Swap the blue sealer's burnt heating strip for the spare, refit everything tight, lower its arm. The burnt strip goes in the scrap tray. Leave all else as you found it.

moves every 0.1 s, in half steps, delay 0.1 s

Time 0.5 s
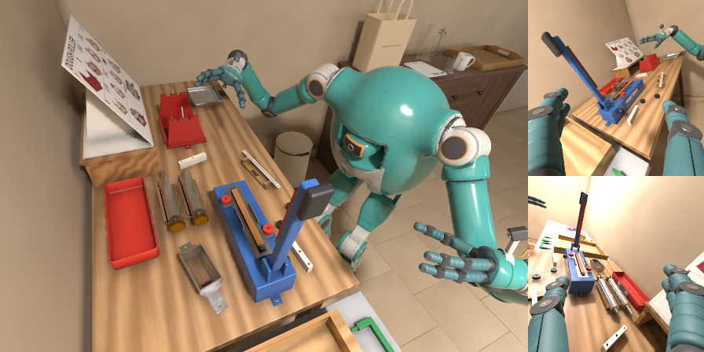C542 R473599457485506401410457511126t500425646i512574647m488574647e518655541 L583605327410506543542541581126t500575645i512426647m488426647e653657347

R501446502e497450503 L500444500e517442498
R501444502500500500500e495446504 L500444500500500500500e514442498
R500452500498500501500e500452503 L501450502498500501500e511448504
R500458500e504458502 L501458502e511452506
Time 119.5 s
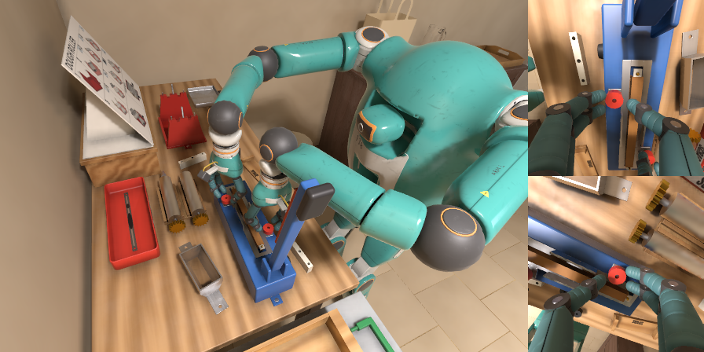C542 R484638382500600500413500550027t500477646i512522647m488522646e503577454 L511638359500600500411500455028t500523645i512478647m488478647e569581312

R500500500500418500500 L500500497500392500500
R498502501500418500500 L502500499501394502500
R498502501500418500500 L502500499503404500500
R500500500502420499500 L502500499502414499500
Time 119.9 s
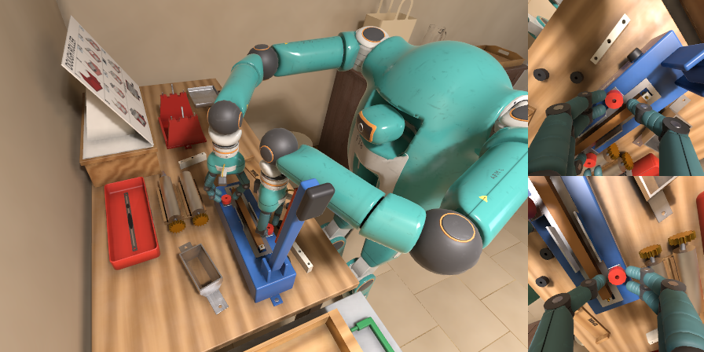C542 R484638382500600500402500480027t500477646i512522647m488522646e503576455 L511638359500600500480500402028t500523645i512478647m488478647e570583312

R500500500502420499500 L502500499500420500500
R500500500500424500500 L502500499500426500500
R498500501500452500500 L500500500500454500500
L500502500500482500500
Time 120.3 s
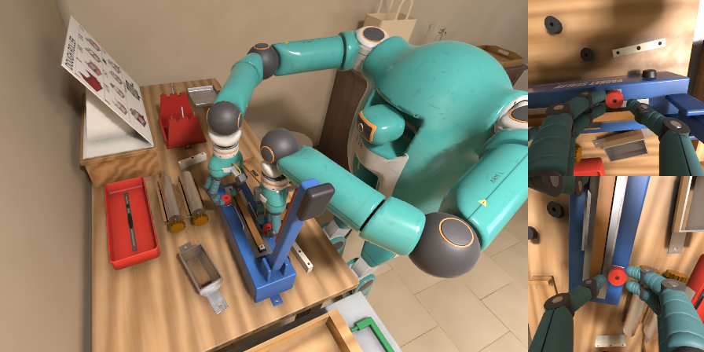C542 R484638382500600500425500434027t500477646i512522647m488522646e503576454 L512638358500600500532500405028t500523645i512478647m488478647e570585312

R500500500
L500500500
Rt500504500i500496500m500497500 L500500500t500497501i500504500m500505500
R500508500t500505500i500495500m500496500 L500508500500502500500t500496501i500505500m500506500
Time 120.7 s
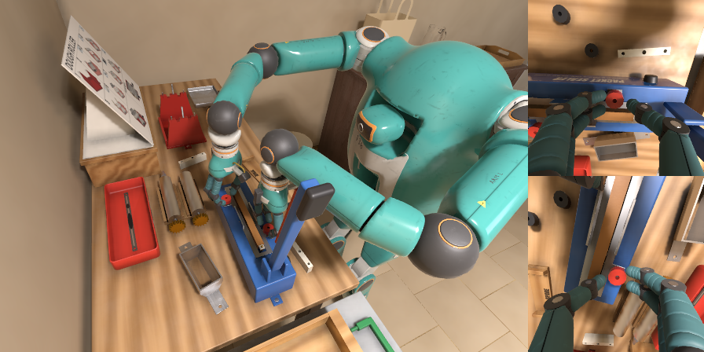C542 R484638382500600500430500429027t500477646i512522647m488522646e503575454 L512638359500600500539500408028t500523645i512478647m488478647e570585312

R500514500t500505500i500495500m500496500 L500514500t500496500i500505500m500506500
R500512500t500505500i500495500m500496500 L500512500t500494500i500501500m500506500
Rt500504499i500497499m500498500 Lt500494500i500500499m500506500
Rt500512495i500491496m500492497 Lt500496499i500504499m500504499
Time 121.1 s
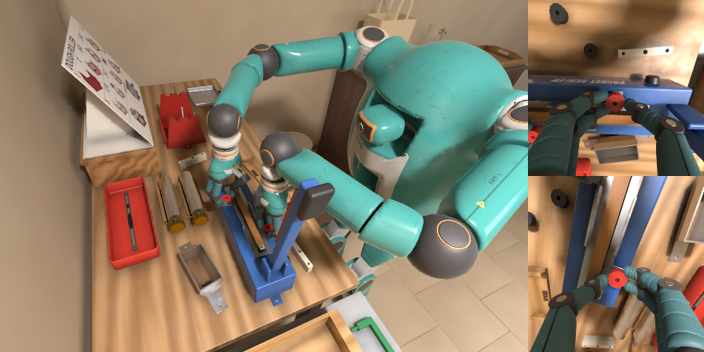C542 R484640382500600500430500429019t500482646i512517647m488518647e503576454 L512640359500600500539500408018t500518646i512481647m488484648e570586312

Rt500520491i500485494m500486495 Lt500489495i500512497m500510496
Rt500521490i500483493m500484494 Lt500481490i500518493m500516492
R500502500499506498500t500521490i500483493 L500502500500508500500t500479490i500519493m500518492
R502502499500542500500 L500500500500544500500t500482492i500516494m500515494
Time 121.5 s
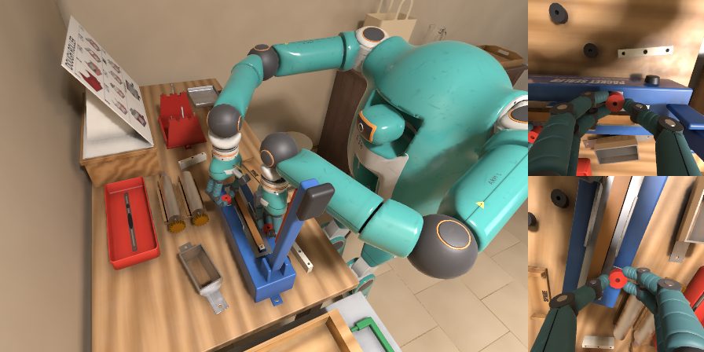C542 R484640382500600500429500429015t500484645i512516646m488516646e503576454 L512641359500600500538500407015t500517645i512482646m488486646e570586312

R502500499500582500500e501512502 L500500500498584501500t500485493i500514495m500512495
R502500499500598500500 L498500501497602500500
R502502499500602500500 L498500501499604498500
R502502499500602500500 L498500501499604498500t500484493
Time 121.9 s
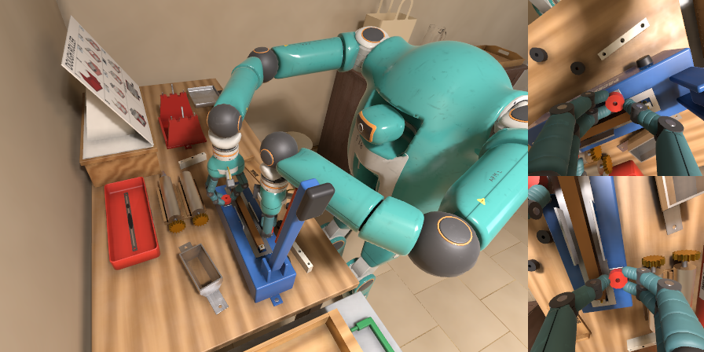C542 R484640382500600500400500491015t500484645i512516646m488516646e504578454 L511641359500600500468500405016t500517645i512483646m488486646e570584312

R502500499500604500500 L500500500500606500500
R502500499501602502500 L500500500500606500500
R500502500501602502500 L498500501500606500500t500482492i500515494m500513494
R500502500500604500500 L498500501500606500500t500480491i500517494m500515494
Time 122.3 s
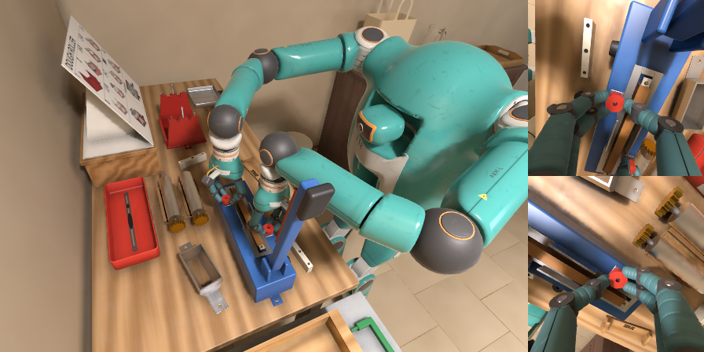C542 R484640382500600500417500555015t500484645i512516646m488516646e504579454 L511641359500600500415500448016t500517645i512482646m488486646e569582312

R500500500500602500500 L501500502498604501500i500518493m500516493
R500502500500602500500 L501500502498604501500
R501502502500602500500 L501500502499606498500
R501500502500602500500 L501500502499604498500
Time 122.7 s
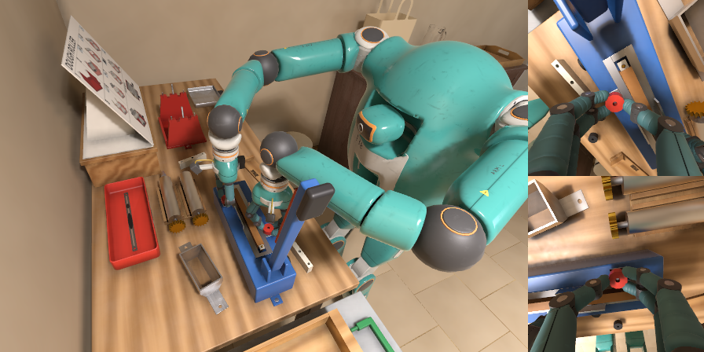C542 R484640381500600500479500598015t500484645i512516646m488516646e504580454 L512641360500600500403500524015t500517645i512483646m488486646e569580312

R503502500500604500500 L501500502500606500500
R503502500500602500500 L501500502500606500500
R503500500500602500500e503516497 L503500500500606500500
R503502500500600500500 L503500500500604500500
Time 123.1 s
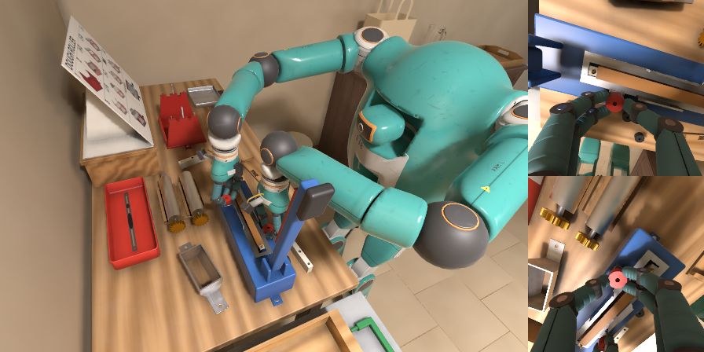C542 R483640381499600500554500584015t500484645i512516646m488516646e504581454 L512641360500600500450500586015t500517645i512483646m488486646e569578312

R503502500500602500500 L503500500500604500500
R503500500500604500500 L503500500500606500500
R503500500499602498500 L502500499500606500500
R503502500499602498500 L502500499499606498500
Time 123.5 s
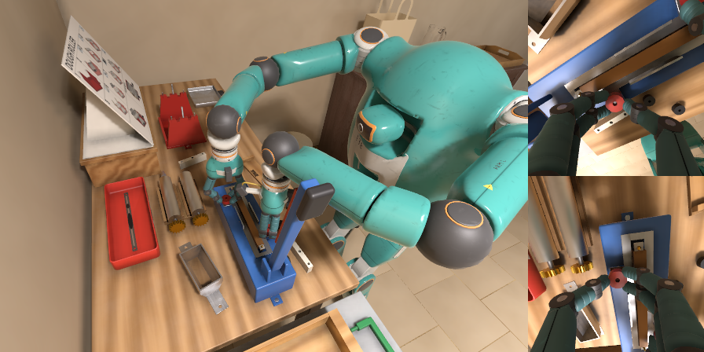C542 R483640382499600500597500523015t500484645i512516646m488516646e505584453 L512641359500600500526500597015t500517645i512483646m488486646e569577311

R503502500500602500500 L502500499499604498500
R503500500500600500500 L502500499502604499500
R504500499500602500500 L502500499502606499500
R504502499500602500500 L502500499499606498500
